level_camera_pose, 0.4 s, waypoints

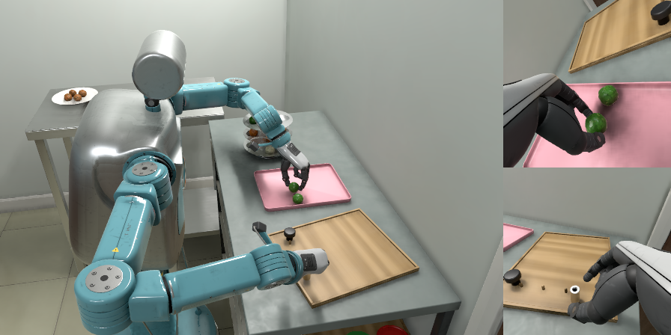R 104 713 703, -10 79 61, 99 0 16, 25, tips 15 19 124, 15 75 126, 6 43 74. L 122 760 1088, 0 100 0, -86 0 51, 16, tips 15 -23 124, 16 -65 125, 7 -44 68. Base. Camera 793, -1 54 84, 100 2 0
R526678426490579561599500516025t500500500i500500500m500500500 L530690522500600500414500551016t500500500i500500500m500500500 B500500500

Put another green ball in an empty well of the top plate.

L529675532500600500414500551002t501493499i501507498m500500498
